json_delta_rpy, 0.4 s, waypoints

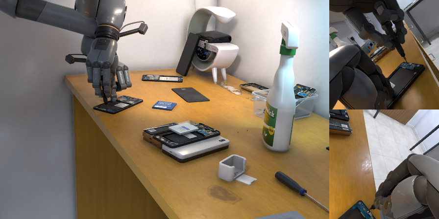R 489 -109 61, 1 1 -100, -71 -70 -1, 0, tips 21 40 122, 24 52 124, 6 56 125, -14 43 56. L 548 -53 16, 0 -47 -88, 1 88 -47, 0, tips 23 -44 81, 23 -39 120, 6 -44 75, -13 -40 67. Base. Camera 20 -1060 377, 54 78 -32, 83 -56 4

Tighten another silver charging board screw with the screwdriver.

{"right": {"position": {"x": 1.1, "y": 1.7, "z": 2.0}, "rotation": {"roll": 0.0, "pitch": 0.1, "yaw": 0.0}, "thumb": {"thumb_x": -1.0, "thumb_y": 17.9, "thumb_z": -8.0}, "index": {"index_x": -1.0, "index_y": -8.0, "index_z": -4.0}, "middle": {"middle_x": 0.0, "middle_y": -15.0, "middle_z": -8.0}, "ring": {"ring_x": 0.2, "ring_y": -0.9, "ring_z": -0.1}}, "left": {"position": {"x": -0.7, "y": 0.6, "z": -6.8}, "rotation": {"roll": 0.2, "pitch": 0.0, "yaw": 0.0}, "thumb": {"thumb_x": 0.9, "thumb_y": 0.9, "thumb_z": -0.1}, "index": {"index_x": 0.0, "index_y": 1.8, "index_z": -1.6}, "middle": {"middle_x": 0.0, "middle_y": 0.1, "middle_z": 0.5}, "ring": {"ring_x": 0.0, "ring_y": 0.0, "ring_z": -0.1}}, "base": {"forward": 0.2, "left": 0.0, "turn_left": 0.0}}
